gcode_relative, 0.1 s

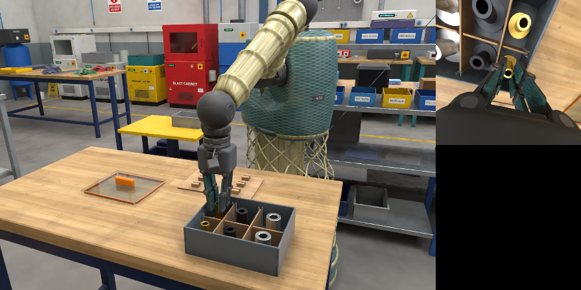R 773 -660 954, 0 0 -100, -66 -75 0, 16. Base. Camera 1485 -887 1362, -90 29 -33, 31 95 -2

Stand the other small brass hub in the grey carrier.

G91 G1 X0.0 Y0.1 Z-2.4 A0.0 B0.0 C0.0 S0.0
